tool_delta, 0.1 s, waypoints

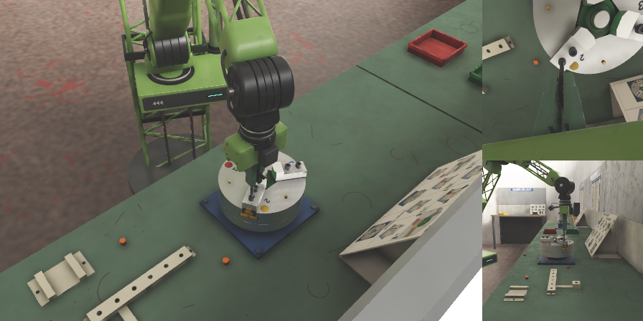R 42 652 567, 0 100 0, 79 0 61, 6. Base. Camera 838, 2 72 70, 100 -2 0

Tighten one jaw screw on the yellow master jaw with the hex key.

R500500500500501495494 B500500500
